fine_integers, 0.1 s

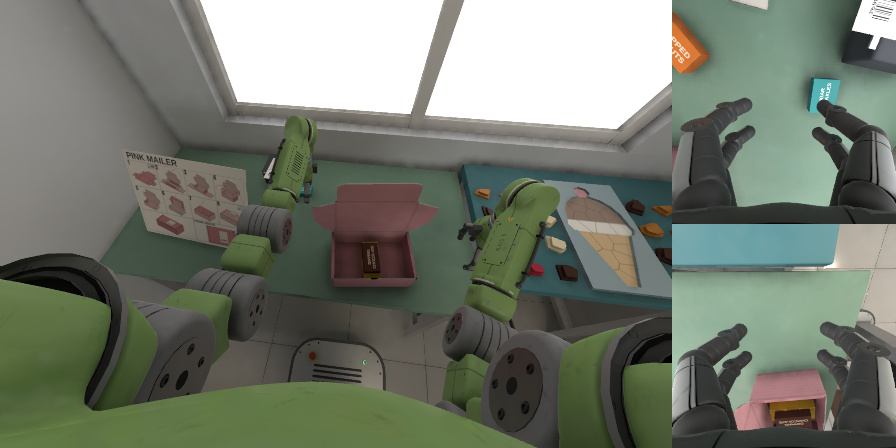R 439 -362 924, 0 0 -100, -100 0 0, 81, tips 19 -49 147, 18 48 147, -18 49 147, -18 -49 147. L 643 184 897, 0 9 -100, 100 7 0, 72, tips 19 44 147, 18 -44 147, -18 -43 147, -18 44 147. Base. Head 6 58. Camera 98 4 1560, 53 6 -85, 11 -99 0
43905,-36213,92425,-22190,22221,-69,8117,1862,-4871,14700,1842,4846,14674,-1842,4898,14664,-1842,-4882,14670,64293,18408,89730,-21013,-22487,-971,7167,1856,4405,14663,1842,-4362,14672,-1842,-4348,14667,-1842,4382,14667,0,0,0,1060,10109

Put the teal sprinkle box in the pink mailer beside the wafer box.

44245,-36065,92331,-22213,22249,-44,8196,1862,-4864,14703,1842,4881,14673,-1842,4917,14647,-1842,-4880,14667,64643,18534,89465,-21008,-22475,-911,7170,1855,4419,14663,1842,-4315,14674,-1842,-4378,14668,-1842,4365,14670,3797,1755,-120,1056,10108
